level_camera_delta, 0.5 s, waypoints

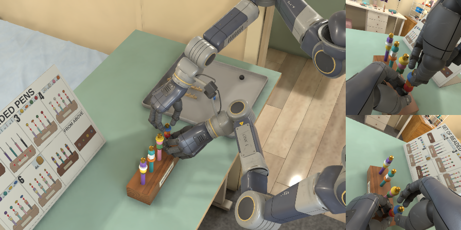R -17 956 941, 1 100 0, -88 1 -47, 20, tips 15 30 124, 24 64 125, 6 64 125, -10 41 64, -22 40 58. L -17 1026 943, -69 58 44, 53 0 85, 4, tips 15 -37 124, 21 -55 125, 4 -58 125, -12 -52 122, -27 -53 109. Base. Camera 1111, 0 70 72, 100 0 0

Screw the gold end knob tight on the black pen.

R500499502501500501497t500502500i500496500m500496500r500499501l501498502 L500500500500500500496t501482493i499510496m500507497r500500500l500501500 B500500500
